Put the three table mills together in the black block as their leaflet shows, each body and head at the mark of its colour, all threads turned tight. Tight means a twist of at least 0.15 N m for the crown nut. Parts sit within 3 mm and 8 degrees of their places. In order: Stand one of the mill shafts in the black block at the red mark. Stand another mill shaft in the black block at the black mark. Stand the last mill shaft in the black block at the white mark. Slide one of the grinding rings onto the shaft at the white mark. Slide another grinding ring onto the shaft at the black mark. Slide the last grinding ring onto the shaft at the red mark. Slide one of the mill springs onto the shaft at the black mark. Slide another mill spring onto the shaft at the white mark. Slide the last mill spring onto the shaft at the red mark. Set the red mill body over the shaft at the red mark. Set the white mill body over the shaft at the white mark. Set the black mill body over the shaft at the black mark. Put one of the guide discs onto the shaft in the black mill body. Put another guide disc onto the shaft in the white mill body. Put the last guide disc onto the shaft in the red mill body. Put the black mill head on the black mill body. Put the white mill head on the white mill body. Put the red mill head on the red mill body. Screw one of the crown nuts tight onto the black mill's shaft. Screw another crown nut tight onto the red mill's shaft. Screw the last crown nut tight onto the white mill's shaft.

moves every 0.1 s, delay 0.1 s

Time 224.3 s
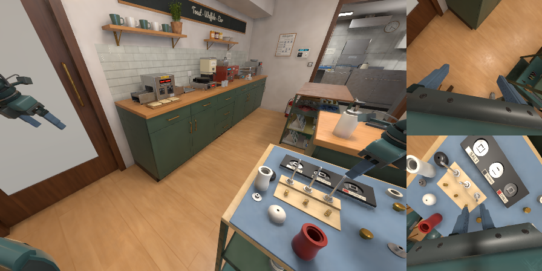C531 R611570319493598520594500535025e631518235 L354556365507593537598500481110e379520277

hold
hold
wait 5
R500505506
R500512512
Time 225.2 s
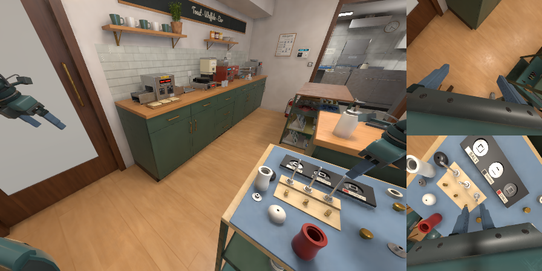C531 R611570319492598519593500535025e631518235 L354556365507593537598500481110e379520278

R500524512
R500533507
R500535502
R500532500e503515503
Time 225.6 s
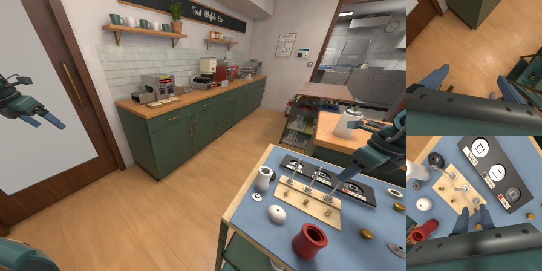C531 R611580323493598519594500535025e630520239 L354556365507593537598500481110e380520277

R500523500e503513500
R500515500
hold
R500502500
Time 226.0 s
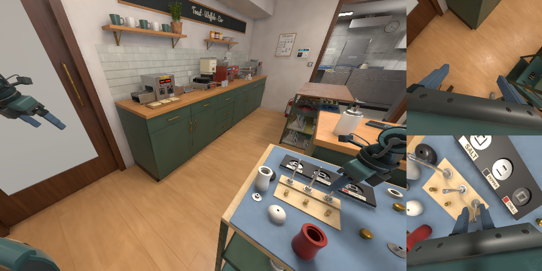C531 R611590323493598519594500535025e631525240 L354556365507593537598500481110e379520277

hold
R500500500500500500475
hold
hold
hold
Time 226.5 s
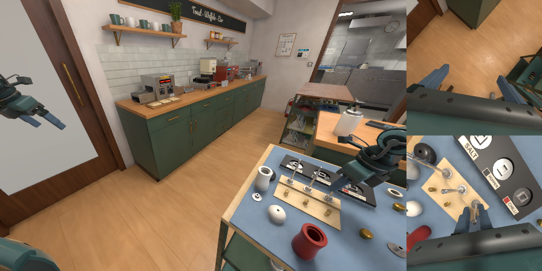C531 R611590323493598519594500535016e631525240 L354556365507593537598500481110e379520277

hold
hold
hold
hold
R500489500
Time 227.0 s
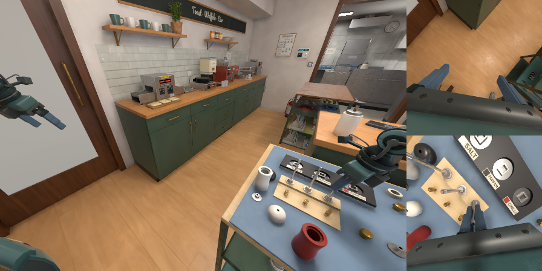C531 R611590323493598519594500535005e631525240 L354556365507593537598500481110e379520277

R503478500
R515468501502501500500
R529467502504502500500
R543476502506502501500
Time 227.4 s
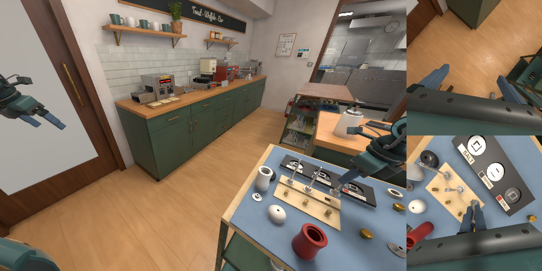C531 R615581323493597521594499535005e631524238 L354556365507593537598500481110e380520277

R552490502507502501500
R555502503507502500500
R552508503507502500500e502505493
R538512502505502500500e501504496
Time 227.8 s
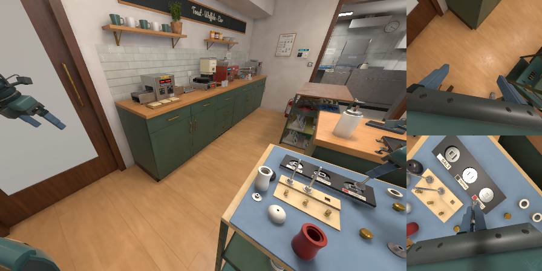C531 R637577324492595531595497532005e633526233 L354556365507593537598500481110e379520278

R523514501503501499500
R510510501
R503503500501500500500
hold
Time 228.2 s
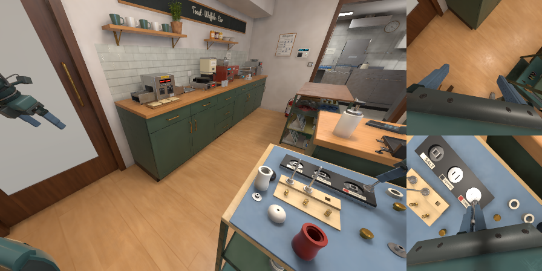C531 R645582325493594535595496530005e633528232 L354555365507593537598500481110e379520278

hold
R497503507500501500500
R495505514
R493506518500501500500
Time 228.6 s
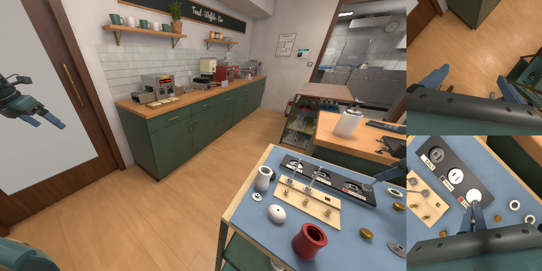C531 R645582327493593535595496530005e633528233 L354555365507593537598500481110e379520278

R494506516
R497506510500501500500
R499504504
R500503500
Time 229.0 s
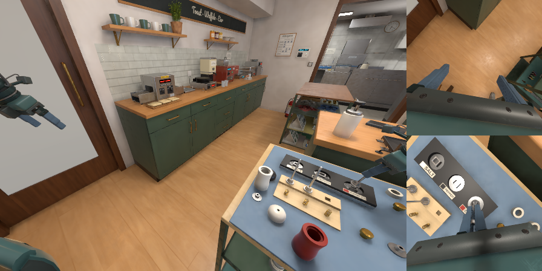C531 R643585332493593535596496529005e632528239 L354555365507593537598500481110e380520277

R500502499
R500502498
R500501497
R500501496
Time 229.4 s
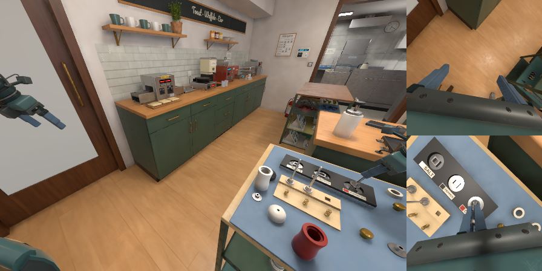C531 R643585332493593536596496528005e632528239 L354555365507593537598500481110e380520278

R501502496
R500502497
R500502497
R500501498498500501500
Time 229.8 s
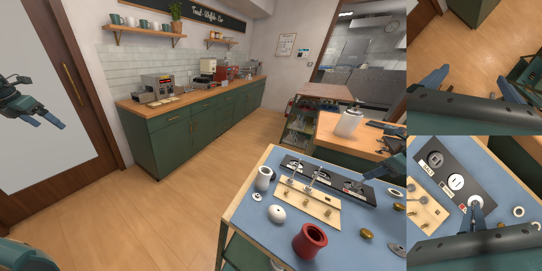C531 R643586331494593536596495528005e632528237 L354555365507593537598500481110e380520278

R500502499496500501500
R500503502493500500500
R499503504491500499500
R499503503
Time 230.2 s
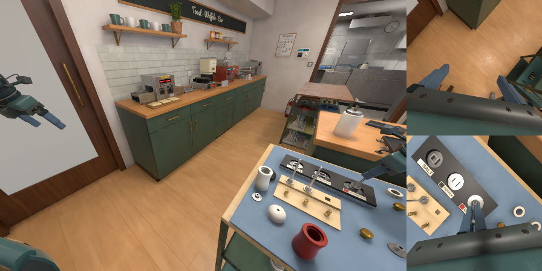C531 R643586332493595531596497529005e631528240 L354555365507593537598500481110e380520278

hold
hold
R500499499
hold
R500500501497500500500
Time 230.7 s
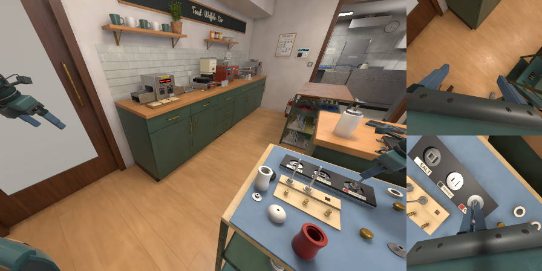C531 R643587332494596528596498529005e630527243 L354555365507593537598500481110e379520278

R500501503495500500500
R500503503494500500500
R500503503494500500500
R500502502
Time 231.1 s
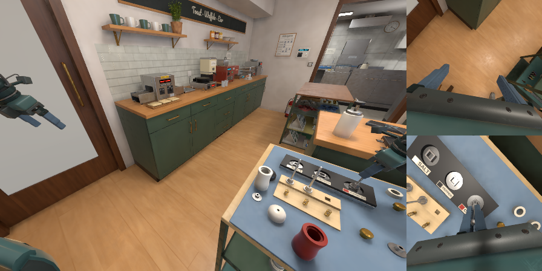C531 R643587333494597523596500529005e628527248 L354555365507593537598500481110e380520278

hold
R500500500
hold
R500500500500500500513
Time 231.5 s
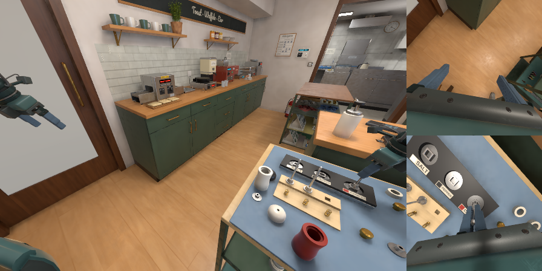C531 R643588334494598520596500529005e627527250 L354555365507593537598500481110e380520278

hold
hold
hold
R500499500
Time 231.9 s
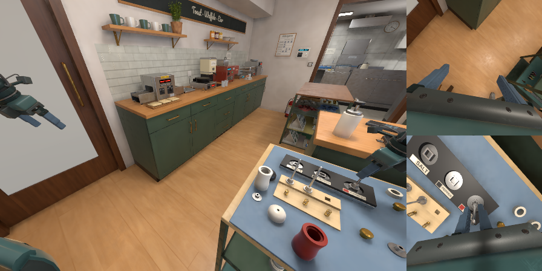C531 R643588334494598520596500529018e627527250 L354555365507593537598500481110e380520278

R500490500
R500479500
R500464501
R499453500
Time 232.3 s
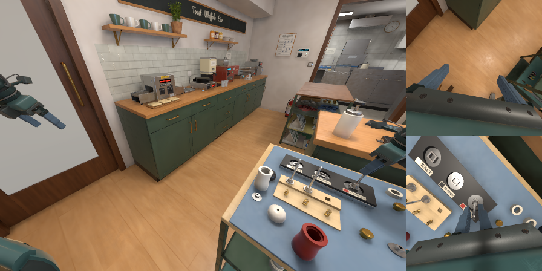C531 R643582334494598520596501529018e627525250 L354555365507593537598500481110e380520278

R493448500
R485453499500500499503e495478499
R469474497500499499500e499484493
R454496495500498500500e503492489
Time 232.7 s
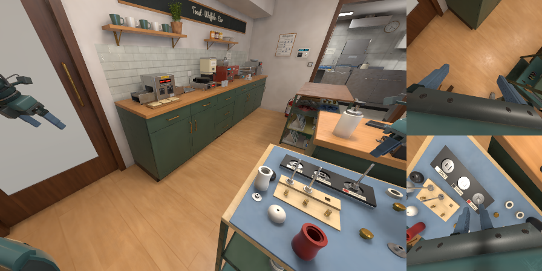C531 R638562334494598520596500529021e625518250 L354556365507593537598500481110e380520277

R447510495499497501500
R446512495500497501503
R446513495500497500500
R449512495
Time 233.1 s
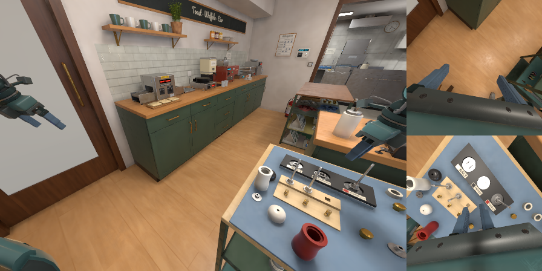C531 R616565331493598520594500533024e626516246 L354556365507593537598500481110e379520277

R459510496500498501500
R472507497
R486503499
hold
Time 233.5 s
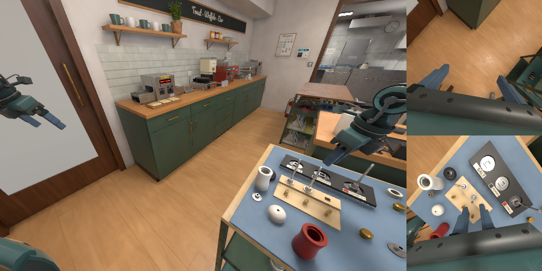C531 R601569330493598520594500535024e626516247 L354556365507593537598500481110e379520278

hold
hold
R498508504e498499504
R496516507e497500507
R497527506
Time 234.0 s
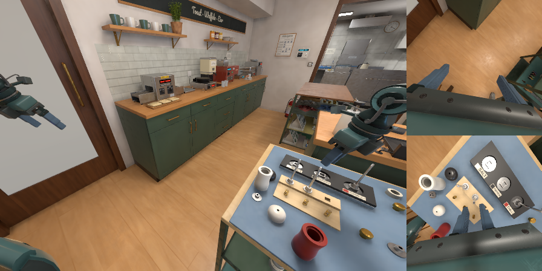C531 R600570331492598520594500535024e625516248 L354556365507593537598500481110e379520278

R499534503
R499537501
R500533501
R500524500
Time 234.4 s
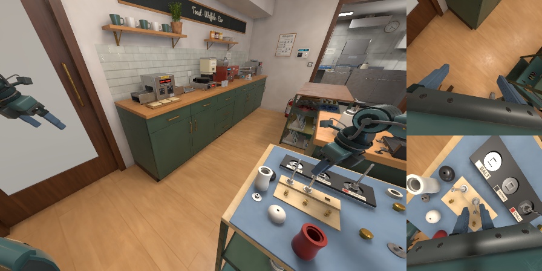C531 R599583332492598519594500535024e625520251 L354556365507593537598500481110e379520277

R500514499
R500506500
R500502500
R500500500
